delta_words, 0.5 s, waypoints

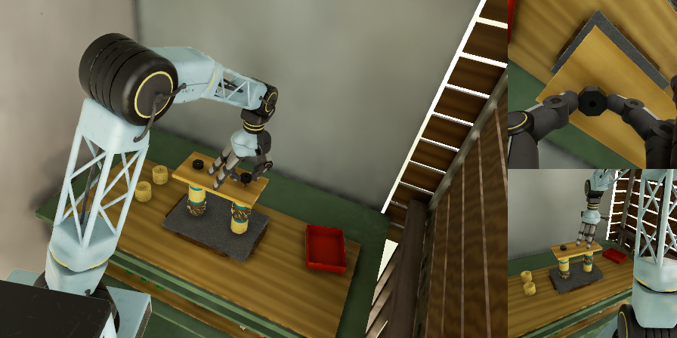R 69 779 910, -1 100 0, -97 -1 -25, 30, tips 0 -28 176, 30 99 175, 0 25 178, -30 105 172. Camera 1062, 8 64 77, 99 -12 0

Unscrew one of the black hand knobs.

R right 6 down 10 near 37 tipaway 0 close 15t500514496i500500500m500478492r500504497
